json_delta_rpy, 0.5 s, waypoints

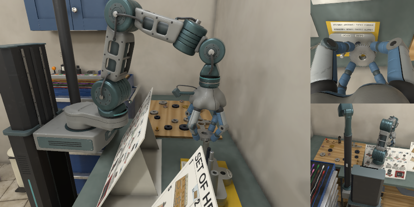R 550 -138 980, 0 0 -100, 70 71 0, 56, tips 0 -37 156, 38 0 157, 0 39 157, -38 0 157. Base. Camera 447 -700 1292, -10 93 -36, 99 11 0

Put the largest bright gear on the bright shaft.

{"arm": {"position": {"x": 17.1, "y": -61.6, "z": -6.0}, "rotation": {"roll": -0.1, "pitch": -0.3, "yaw": -1.0}, "grip": 0.26, "thumb": {"thumb_x": 0.0, "thumb_y": 11.0, "thumb_z": -3.0}, "index": {"index_x": -20.0, "index_y": 1.0, "index_z": -7.0}, "middle": {"middle_x": 1.0, "middle_y": -22.0, "middle_z": -7.0}, "ring": {"ring_x": 20.0, "ring_y": 1.0, "ring_z": -7.0}}}
